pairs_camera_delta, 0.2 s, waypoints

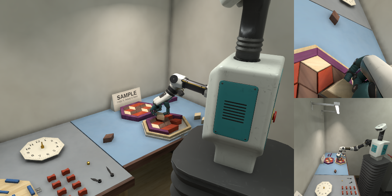R 72 100 1455, -3 92 40, -99 4 -15, 19, tips 17 23 107, 17 69 108, 6 45 63, -10 42 56, -22 42 51. Base. Camera 730, 2 -92 -39

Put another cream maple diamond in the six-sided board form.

position x=-2 y=+5 z=-1 rotation rx=+0.0 ry=-1.1 rz=-0.5 grip=-15 thumb thumb_x=+0 thumb_y=+5 thumb_z=-2 index index_x=+1 index_y=-8 index_z=-3 middle middle_x=+0 middle_y=-1 middle_z=+0 ring ring_x=+0 ring_y=+0 ring_z=+0 little little_x=+0 little_y=+0 little_z=+0 | base forward=+0 left=+0 turn_left=+0.0
